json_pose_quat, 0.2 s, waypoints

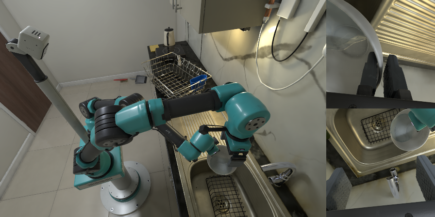R 626 -484 1242, 0 0 -100, 31 95 0, 94. L 683 -338 986, 49 14 -86, -15 99 7, 13. Camera 365 -696 1737, 13 70 -70, 96 -27 -8
{"right": {"position": [0.626, -0.484, 1.242], "rotation": [0.000, -0.157, -0.988, -0.002], "gripper": 0.094}, "left": {"position": [0.683, -0.338, 0.986], "rotation": [0.261, -0.064, 0.962, 0.054], "gripper": 0.013}}

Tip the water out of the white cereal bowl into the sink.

{"left": {"position": [0.681, -0.343, 0.994], "rotation": [0.306, -0.045, 0.947, 0.092], "gripper": 0.000}}
